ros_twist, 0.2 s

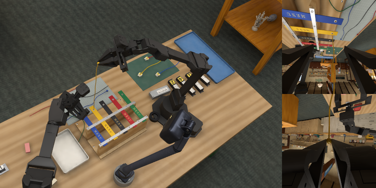R 319 -133 1285, 55 72 -43, -82 55 -13, 11. L 319 -38 1035, -6 -62 -78, 99 -11 1, 66. Camera -257 546 2343, 27 -52 -81, -76 -63 15

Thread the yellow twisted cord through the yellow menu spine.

right_twist: {linear: {x: 0.007, y: -0.007, z: -0.077}, angular: {x: -0.03, y: 0.01, z: -0.06}}
right_gripper: {position: 0.009}
left_twist: {linear: {x: 0.000, y: 0.000, z: 0.000}, angular: {x: 0.00, y: 0.00, z: 0.00}}
left_gripper: {position: 0.066}
